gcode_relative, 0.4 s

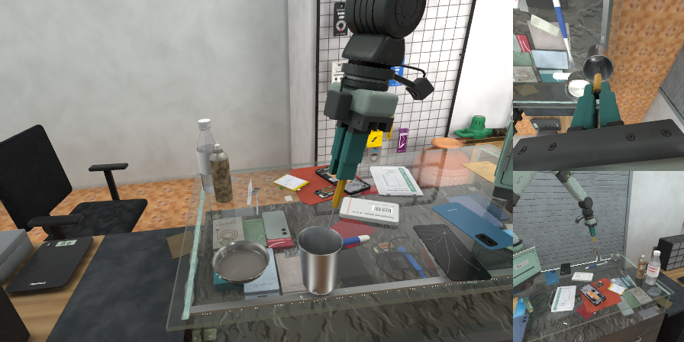R 456 -304 223, 19 -11 -98, 51 86 0, 10. Camera 861 -116 441, -67 -60 -44, -64 76 -7

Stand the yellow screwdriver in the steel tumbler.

G91 G1 X4.8 Y-5.7 Z-67.2 A0.0 B0.0 C0.0 S6.7
